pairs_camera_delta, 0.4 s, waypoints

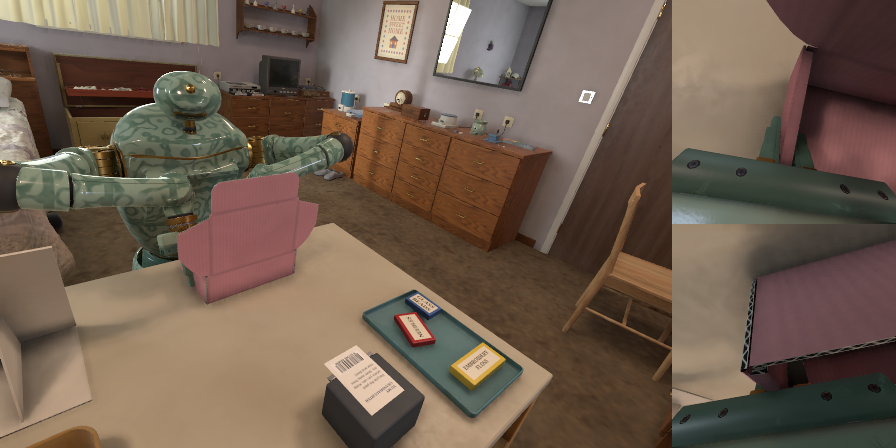R -331 132 827, 19 98 9, 76 -20 62, 9. L -157 86 969, 20 98 10, -75 22 -62, 10. Base. Camera 550, 13 -89 -45

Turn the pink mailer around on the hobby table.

R: position x=+2 y=-1 z=-4 rotation rx=-1.1 ry=+0.4 rz=-0.6 grip=-2 | L: position x=+2 y=-1 z=-3 rotation rx=-1.0 ry=+0.6 rz=-1.3 grip=-3 | base forward=+0 left=+0 turn_left=+0.0
